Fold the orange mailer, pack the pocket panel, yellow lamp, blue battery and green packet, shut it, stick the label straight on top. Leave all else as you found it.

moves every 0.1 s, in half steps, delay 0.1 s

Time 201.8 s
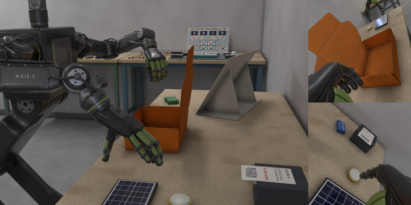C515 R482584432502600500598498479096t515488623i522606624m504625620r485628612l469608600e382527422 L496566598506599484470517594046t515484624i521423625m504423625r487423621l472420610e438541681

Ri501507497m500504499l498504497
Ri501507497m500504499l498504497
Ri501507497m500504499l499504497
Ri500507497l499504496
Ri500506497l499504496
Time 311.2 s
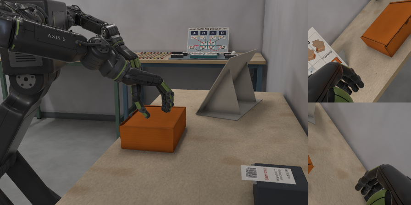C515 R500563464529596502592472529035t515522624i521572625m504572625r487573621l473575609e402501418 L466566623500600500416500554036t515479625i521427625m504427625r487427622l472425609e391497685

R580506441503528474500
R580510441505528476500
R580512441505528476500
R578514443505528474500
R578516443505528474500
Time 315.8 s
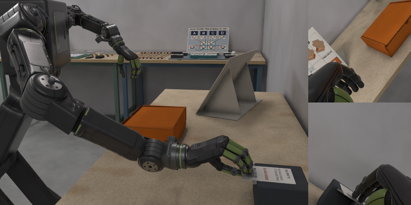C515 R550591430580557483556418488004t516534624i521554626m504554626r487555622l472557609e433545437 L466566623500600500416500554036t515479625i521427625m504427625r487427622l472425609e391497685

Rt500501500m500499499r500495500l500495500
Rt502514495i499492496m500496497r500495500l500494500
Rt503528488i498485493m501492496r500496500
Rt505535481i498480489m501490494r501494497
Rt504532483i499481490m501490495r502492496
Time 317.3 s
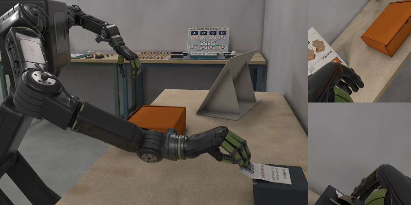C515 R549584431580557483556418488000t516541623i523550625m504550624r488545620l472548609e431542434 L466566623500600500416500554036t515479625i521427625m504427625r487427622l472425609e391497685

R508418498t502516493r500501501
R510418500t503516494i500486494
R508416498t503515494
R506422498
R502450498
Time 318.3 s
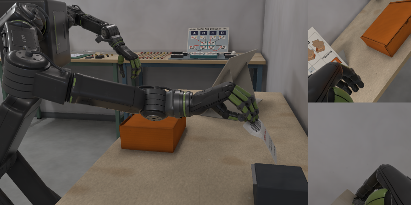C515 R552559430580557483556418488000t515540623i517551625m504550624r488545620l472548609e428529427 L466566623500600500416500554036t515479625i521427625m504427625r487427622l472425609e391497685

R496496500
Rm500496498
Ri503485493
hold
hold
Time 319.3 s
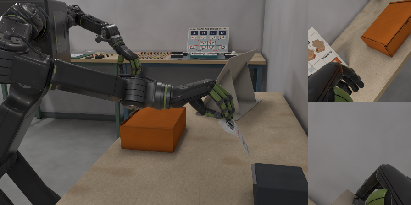C515 R537560439571569491570428499000t515540623i517550625m504550624r488545620l472548609e419520421 L466566623500600500416500554036t515479625i521427625m504427625r487427622l472425609e391497685

R418504557495476530500
R418506555495476530500
R418506555493476530500
R418506555493476530500
R418504557493476530500
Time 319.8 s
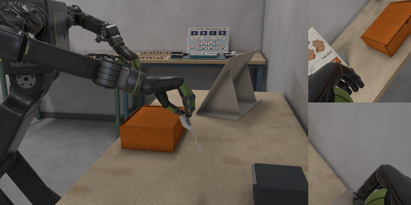C515 R515562454551586499584450520000t515540623i517550625m504550624r488545620l472548609e407505418 L466566623500600500416500554036t515479625i521427625m504427625r487427622l472425609e391497685

R418504557495474530500
R418506557495474530500e474466501
R418508557493476530500t499515494m500497499e484466503
R418506557493476530500
R418508557493476530500
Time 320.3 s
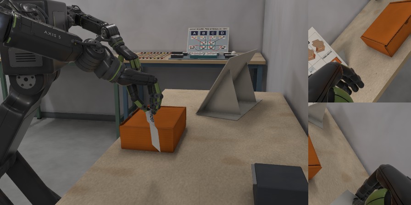C515 R492564470526596503587475541000t514540623i517550625m504550625r488545620l472548609e400495418 L466566623500600500416500554036t515479625i521427625m504427625r487427622l472425609e391497685

R420508557495476530500
R418508557495476530500
R424506553495478528500
R453504532495486518500
hold
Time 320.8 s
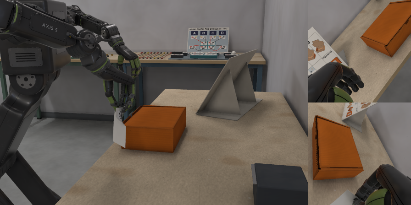C515 R470566484501600500580499560000t514540623i517550625m504551625r488545620l472548609e401489419 L466566623500600500416500554036t515479625i521427625m504427625r487427622l472425609e391497685

hold
R500500498502500500500
hold
R500498500
B500500499
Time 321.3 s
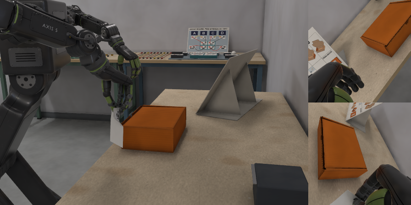C515 R469566484500600500579500561000t514540623i517550625m504551625r488545620l472548609e401489419 L466566623500600500416500554036t515479625i521427625m504427625r487427622l472425609e391497685

B496504490
B488512474
B481520456
B476526444
B474528439
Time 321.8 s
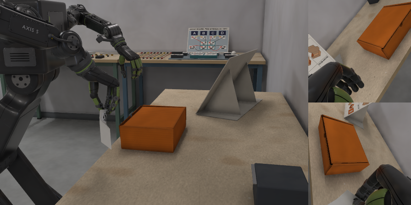C515 R457566482500600501585500553000t514540623i517550625m504551625r488545620l472548609e387489423 L467566620500600500421500562036t515479625i521427625m504427625r487427622l472425609e396497689

B474528441
B478524449
B484517462
B492509479
Rt501515494i503487494
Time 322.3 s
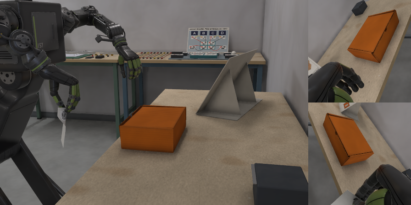C515 R431566485500600500593500536000t514540623i517550625m504551625r488545620l472548609e349489439 L466566619500600500434501575036t515479625i521427625m504427625r487427622l472425609e412497699

hold
Rt501515494i501489496r500499499
Rt503515494i497497499m501495497
Rt504511496i497500500
Rt505508498i498498499r500501500
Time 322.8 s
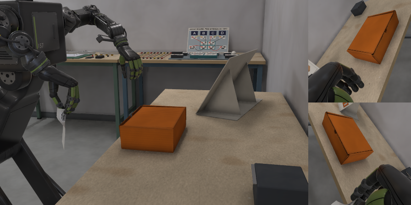C515 R432566484500600501593500536000t512541623i522550625m504552625r488545620l472548609e347489440 L467566618500600500435500576036t515479625i521427625m504427625r487427622l472425609e413497699

Rt505507498i499493497
Ri499491497
Rr500502501
Lt500498500i500501500m500501500r500502500l500502500
R524498504500504494500 L519500479500508500500t500494500i500505500m500505500r500506500l500506500
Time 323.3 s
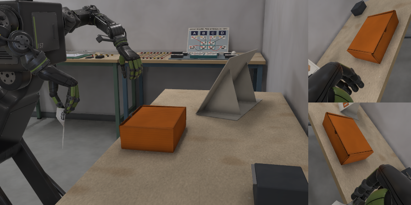C515 R431566484500600500593500536000t513541623i522550626m504551625r488546620l472548609e347489440 L467566618500600500434500576036t515479625i521427625m504427625r487427622l472425609e413497699

R563496511500510484500 L549504448498518499500
R588496521500514477500t505508497i498493497 L572506428496526499500t500495500i500505500m499505500r500506500l500505500
R593496532502514475500t505509497 L579508422496528499500t500495500i500505500m499505500r500506500l500505500
R585496542501514473500t506511495i498492496r499500500 L577508420498528499500t500495500i500505500m500505500r500506500l500505500
R576494553501516471500t506513495i499489495m500494497r500499500 L573506421497528497500t500495500i500505500m500505500r500506500l500505500
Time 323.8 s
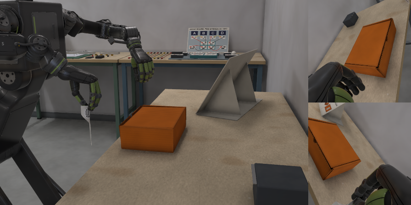C515 R451566490517599501595483526000t514540623i521551626m504551625r488546620l472548609e356511437 L482568602500600497451503587021t515471625i521435625m504435625r487436622l472433609e431516692

R566494564501516471500t506514495 L569504422497526497500t500495500i500505500m500505500r500506500l500505500
R560494571503516470500 L569504424497526497500t500495500i500505500m500505500r500506500l500505500e576538418
R552496573502518468500 L572504426495528497500t500495500i500505500m500506500r500506499l500505500
R542498576500518469500 L574506425495528497500t500495500i500505500m500506500r500506499l500505500
R538498575500518469500 L571506424495526497500t499495500i500506500m500506500r500504500l500505500
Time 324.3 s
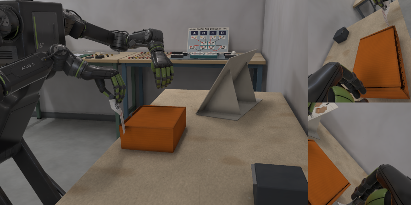C515 R469565508543590498590458511000t515541623i522550625m503551625r488545620l472548609e375546448 L503570580500600494476506597005t516463625i521443626m504443626r487446622l472441609e453530670

R536496569500516469500e539588587 L571506424497526497500t499495500i500506500m500505500l500505500
R544496565502516468500e537572589 L552504443497520497500t500495498i500503499m500502499
R559496561502518468500t504509497i498491497m501497499e539562595 L521500476t502482493i499510496m501506497
R567498561502518468500t503510496i498491496e540552599 Lt504471486i499516493m501509496
R568498563500518469500t504511495i498489495e542540599 Lt505465480i498520490m501510495
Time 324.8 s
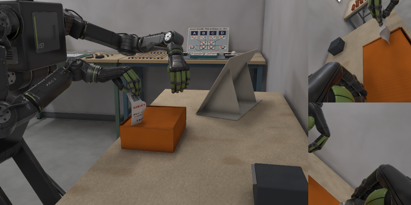C515 R484563526565575490575434496000t515543623i521549625m504549624r488545620l472548609e386569473 L516571566500600491492509599000t515456623i521448625m504450625r487449622l472447609e465533648

R569498561501518471500m500496498 Lt505468481
R571498558502516468500 Lt504475485i494514493
R548512543500512477500 Lt505477485i496515492
R515534519499504490500 Lm500510495
R486544503 L497496497
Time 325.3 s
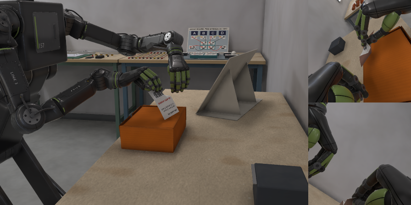C515 R501565541579558481557419487000t514542622i520550625m504549624r488545620l472548609e396576498 L516571567500600491492509599000t515446620i523452624m505450625r487449622l472447609e465533649

R469542500500500498500e473508492
R464542503t502515494i500488495e472508495
R467542507e473508499 Lt506479487
R471544507e475506500
R474546505e477506500
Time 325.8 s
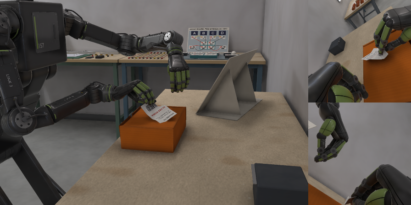C515 R493577542580557481556418487000t515543622i522550625m504548624r488545620l472548609e389579498 L516571566501600491492509599000t514445619i522452624m503451625r487449622l472447609e465533648

R480534501 Li497514493m502508496
R489516499 Lt505480488
Ri497486494m501495498 Lt506479487m502509495
Li497515492
hold
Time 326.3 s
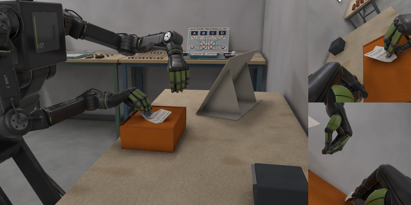C515 R490583543580557481555418487000t514544622i519552626m504550625r488545620l472548609e385580498 L516571567501600491492509599000t514445619i522452624m504450625r487449622l472447609e465533648

Rt504513495i502485494m501493496 Li497516492
Lt505479486
L495498497
R500502500 Lt505479487
Rt502512495i494486494m500492496 L498498499
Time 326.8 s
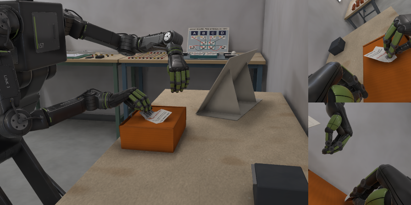C515 R490583543580557481555418487000t516544622i525550626m505550625r488545620l472548609e385580498 L516571566501600491492509599000t514444619i522451624m504450625r487449622l472447609e465533648

hold
Lt505480488
Rt505512495i502485494m501493496 Lt505481488i497516492
Li497515492m501509495
Ri501485494m501492495
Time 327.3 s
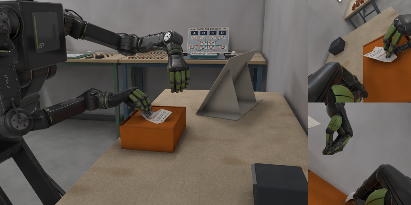C515 R490583543580557481555418487000t514544622i520551626m503550625r488545620l472548609e386580498 L516571566501600491492509599000t514444619i522451624m504450625r487449622l472447609e465533648

Lt505480487i497516492
Lm501510494
R502490493 Lt505480487m501510495
R505474486
R507460480 Lt506481488i498516492m501509495
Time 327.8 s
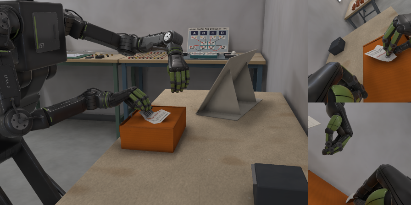C515 R491582543580557481556418487000t513543622i517551626m503549624r488545620l472548609e386580498 L516571566501600491492509599000t513444619i521451624m503450625r487449622l472447609e465533648

R507458480 Lt505483489i498515492
R509460479 Lt505484490i498515493
R509462477 Lm503508496
R511464477 Lt506482489
R511464477e518490481 Lt505483490m502508496
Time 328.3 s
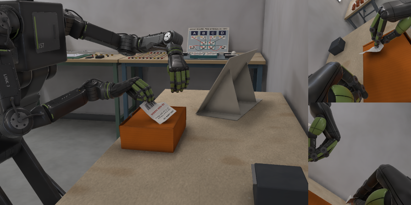C515 R494572537580557481556418487000t513543622i517551626m503549624r488545620l472548609e388578495 L516571566501600491492509599000t514443619i522452624m504450625r487449622l472447609e465533648

R509462477t506513495m502495497e518488481 Lt505480488i497516492m500509495
R507460480e517490485 Lt505481488
R505458486 Lt505485491i497514493m501508496
R502458491 Lt505489494i498511495m502505497
R499468494
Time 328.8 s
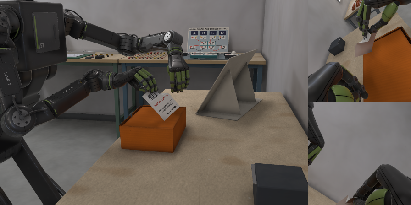C515 R496562532580557481556418487000t513543622i517551626m504549625r488545620l472548609e392576491 L516571566501600491492509599000t513443619i522453624m502452625r487449622l472447609e465533648

Lt504488493i497511495m502506497
Lt504486492i497512494
Lt505486492i498514493m501507496
hold
Lt505485492m502507496
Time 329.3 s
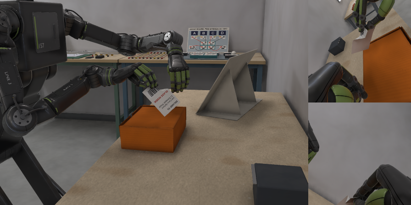C515 R496559531580557481556418487000t513543622i517551626m504549625r488545620l472548609e393575490 L516571566501600491492509599000t513443619i521452624m503451625r487449622l472447609e465533648

hold
Lt505485491m502507496
hold
hold
Lt504484490
Li497514493
hold
hold
hold
Lt504484490m501508496
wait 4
Rt505513495i502484493
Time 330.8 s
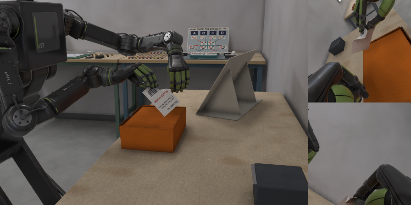C515 R496559532580557481556418487000t513543622i517551626m504549625r488545620l472548609e393575490 L516571566501600491492509599000t515442619i523453624m505451625r487449622l472447609e465533648

hold
hold
Ri497490496
hold
hold
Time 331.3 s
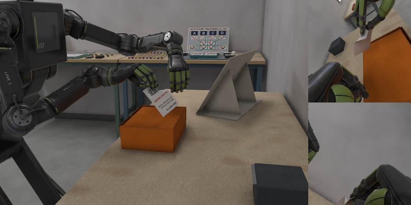C515 R496559532580557481556418487000t516543622i524549625m505548624r488545620l472548609e393575490 L516571566501600491492509599000t515442619i523453624m505451625r487449622l472447609e465533648

Ri497488495
hold
hold
hold
hold
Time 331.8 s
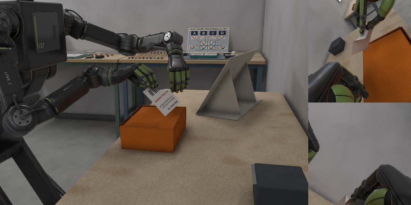C515 R496559532580557481556418487000t515543622i522550625m505548624r488545620l472548609e393575490 L516571566501600491492509599000t515442619i523453624m505451625r487449622l472447609e465533648

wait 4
Rt505513495i497487494
hold
hold
hold
Ri500485494m500506502r500504500l499504500
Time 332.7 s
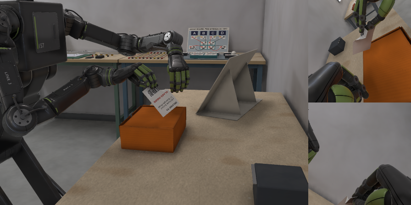C515 R496559532580557481556418487000t515543622i520550626m505548624r488545620l472548609e393575490 L516571566501600491492509599000t515442618i523453624m505451625r487449622l472447609e465533648

Rt505511496m500505501
Rr500504500
Ri497487494m501505500r500504500l500504500
Rm500505501r500504500l500504500
Ri496489495r500504500l500504500
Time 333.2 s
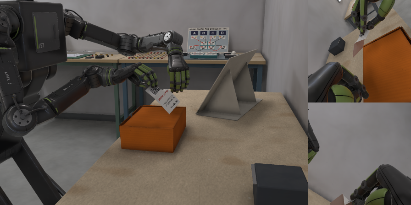C515 R496559532580557481556418487000t514542623i524547624m505555625r488551620l472554609e393575490 L516571566501600491492509599000t515442618i523453624m505451625r487449622l472447609e465533648

Rt506510496i497494497m499501501r500504500l500504500
hold
hold
hold
hold
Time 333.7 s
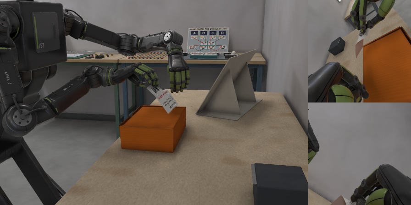C515 R496559532580557481556418487000t512545622i522546624m504558626r488556620l472559609e393575490 L516571566501600491492509599000t515442618i523453624m505451625r487449622l472447609e465533648

hold
R500498498
hold
hold
hold
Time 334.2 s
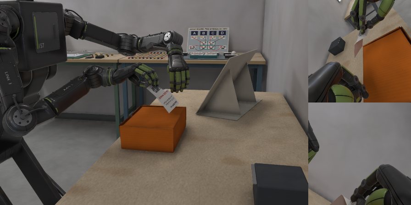C515 R497559531580557481556418487000t512545622i522546624m504558626r488556620l472559609e393575490 L516571566501600491492509599000t515442618i523453624m505451625r487449622l472447609e465533648

hold
hold
hold
hold
hold
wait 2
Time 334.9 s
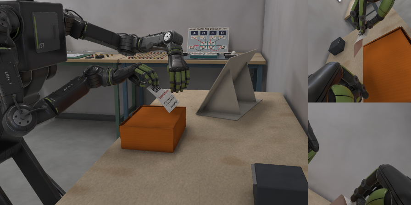C515 R497559531580557481556418487000t512545621i522546624m504558626r488556620l472559609e393575490 L516571566501600491492509599000t515442618i523453624m505451625r487449622l472447609e465533648

hold
hold
hold
hold
hold
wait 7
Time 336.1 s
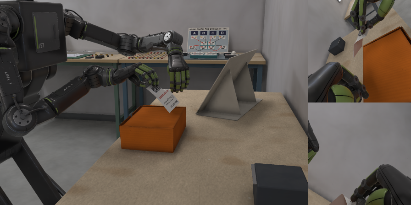C515 R497559531580557481556418487000t512546621i522546624m504558626r488556620l472559609e393575490 L516571566501600491492509599000t515442618i523453624m505451625r487449622l472447609e465533648

hold
hold
hold
hold
hold
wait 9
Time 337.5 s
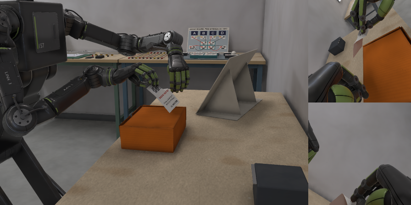C515 R497559531580557481556418487000t512546621i522546624m504558626r488556620l472559609e393575490 L516571566501600491492509599000t515442618i523453624m505451625r487449622l472447609e465533648

hold
hold
hold
hold
hold
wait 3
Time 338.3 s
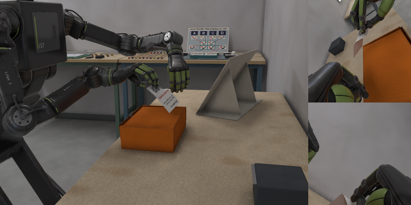C515 R497559531580557481556418487000t512546621i522546624m504558626r488556620l472559609e393575490 L516571566501600491492509599000t515442618i523453624m505451625r487449622l472447609e465533648

hold
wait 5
R494506516490488502500
R492514535481476505500
R492520539477474506500
R492526539477474506500
